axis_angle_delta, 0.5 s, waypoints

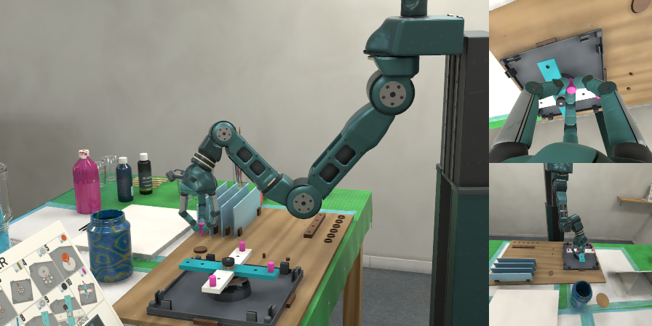R 553 21 173, 0 0 -100, -87 -50 1, 10, tips 0 -11 152, 12 7 152, -13 7 151. Base. Camera 333 1608 753, 6 -97 -25, -100 -6 -3

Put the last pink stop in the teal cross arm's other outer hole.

position: 3.2 4.6 -4.5; rotation: 0.05 -0.05 1.00 7.3; gripper: 0.0; thumb: 0.0 1.4 -0.7; index: -1.9 -1.1 -1.2; middle: 1.9 -1.1 -1.2
base: 0.0 0.0 0.0
